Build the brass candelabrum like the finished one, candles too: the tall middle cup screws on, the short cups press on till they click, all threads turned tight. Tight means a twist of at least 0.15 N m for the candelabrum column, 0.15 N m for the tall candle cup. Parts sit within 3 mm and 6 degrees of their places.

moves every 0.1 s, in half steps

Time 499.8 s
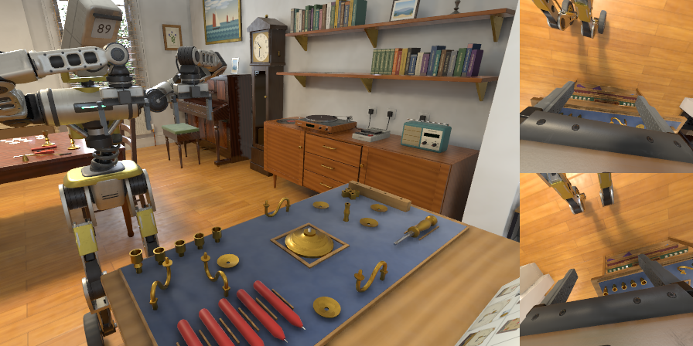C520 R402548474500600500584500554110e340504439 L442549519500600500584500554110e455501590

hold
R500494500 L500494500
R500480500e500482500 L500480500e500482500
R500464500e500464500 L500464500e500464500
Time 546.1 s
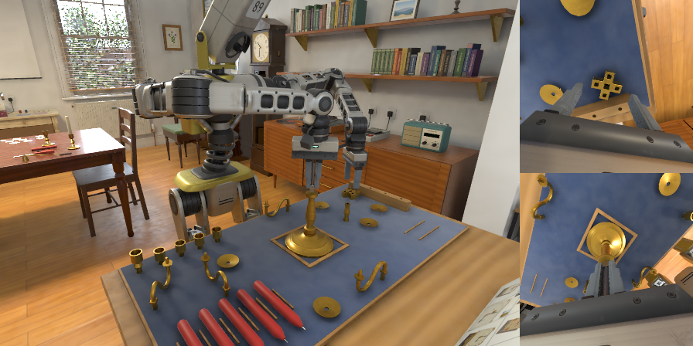C520 R536577430500600501404500528011e468516407 L587607508500600500493500600083e578518571

R500500498498616500500
R500500498498590500500
R500500498500560500510
R500500498500530500500
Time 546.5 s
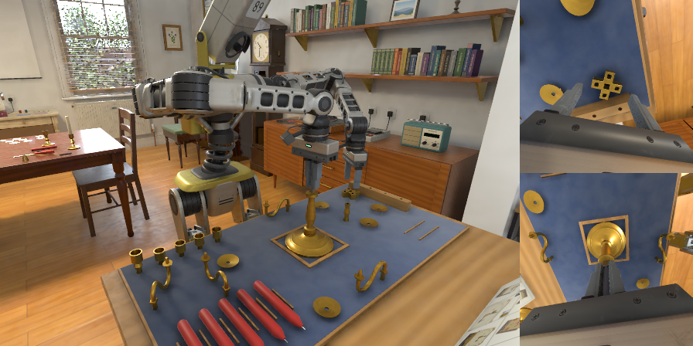C520 R536577430500600501435500576020e468514407 L587607508500600500493500600083e578518571

hold
hold
R500500502500496500500
R500500500500482500500
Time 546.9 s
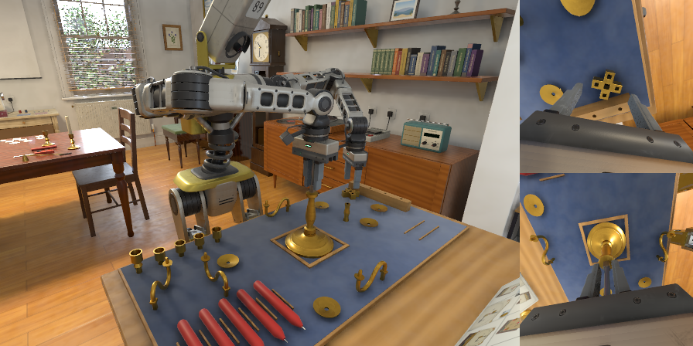C520 R536577430500600500434500575021e468514407 L587607508500600500493500600083e578518571

R500500500500462500500
R500500500500432500500
R500500500500406500500
R500500500500392500500
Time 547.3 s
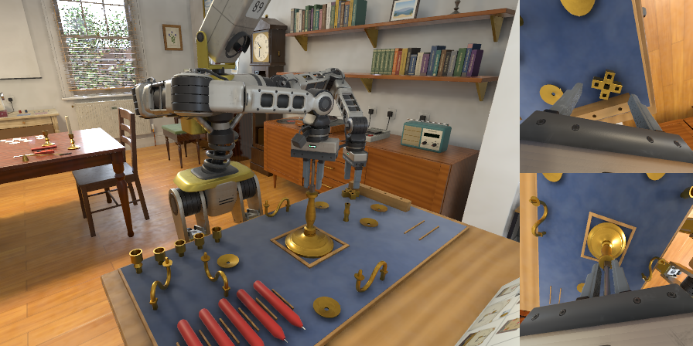C520 R536577430500600500405500530021e468515407 L587607508500600500493500600083e578518571

R500500500500390500500
R500500500500390500500
R500500500500390500500
R500500500500390500500
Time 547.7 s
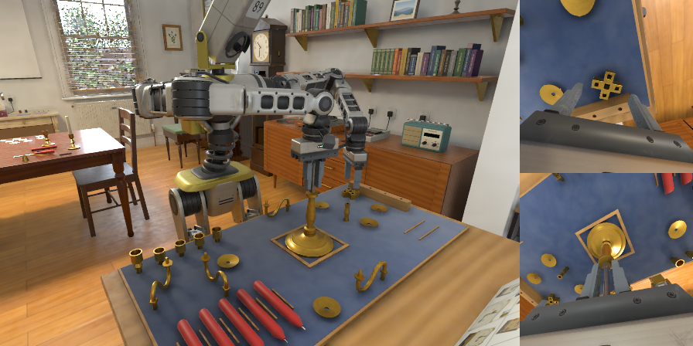C520 R536577430500600500408500461021e468517407 L587607508500600500493500600083e578518571

R500500500500390500500
R500500500500388500500
R500500500500388500500
R500500500500390500500
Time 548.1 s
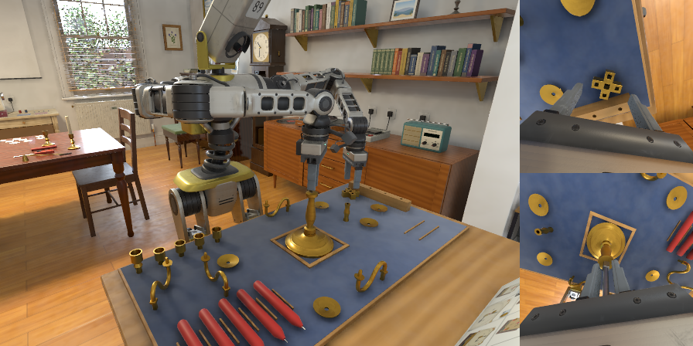C520 R536577430500600500474500403021e468518406 L587607508500600500493500600083e578518571

R500500500500390500500
R500500500500390500500
R500500500500394500500
R500500500500416500500
